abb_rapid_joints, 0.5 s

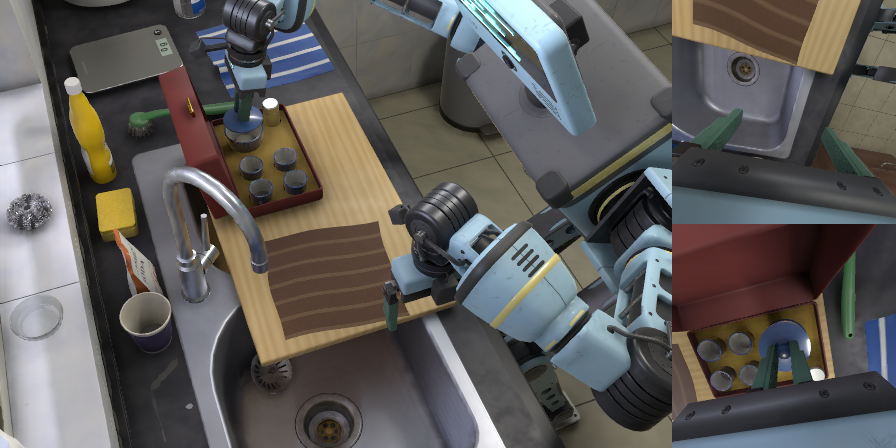R joints 144 48 -92 89 -84 95 -139, 599 -298 111, 17 0 -99, 1 -100 0, 17. L joints 152 52 -89 111 113 -105 -28, 456 248 150, -1 0 -100, -100 -1 1, 110. Torso joints 257. Base. Camera 784 821 1141, -20 -60 -77, -95 33 -1
T_ROB_R: MoveAbsJ [144.4,47.6,-91.8,88.8,-84.2,94.7,-139.1], vmax, fine, tool0;
T_ROB_R: g_MoveTo 17.5;
T_ROB_L: MoveAbsJ [152.2,51.9,-88.8,110.8,113.5,-104.5,-27.5], vmax, fine, tool0;
T_ROB_L: g_MoveTo 110.0;
Set_torso [257.3];
Set_base [0.0,0.0,0.0];

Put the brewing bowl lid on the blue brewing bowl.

T_ROB_R: MoveAbsJ [143.9,47.7,-91.9,88.9,-84.7,94.1,-139.2], vmax, fine, tool0;
T_ROB_R: g_MoveTo 9.7;
T_ROB_L: MoveAbsJ [151.5,51.6,-88.9,111.4,113.0,-103.8,-27.4], vmax, fine, tool0;
Set_base [0.0,-0.2,0.0];
